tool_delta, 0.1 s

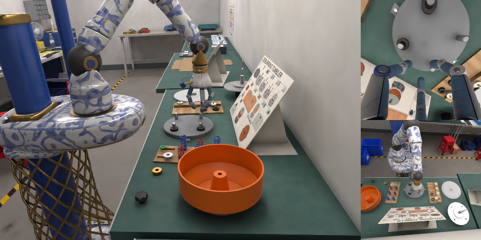R 65 411 1060, 0 100 -1, -8 1 100, 42, tips 0 -29 147, 26 15 147, -25 15 146. Base. Camera 506, -2 40 91, 100 6 0

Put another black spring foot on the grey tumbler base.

R490548504500499488499t500500500i500500500m500500500 B500500500
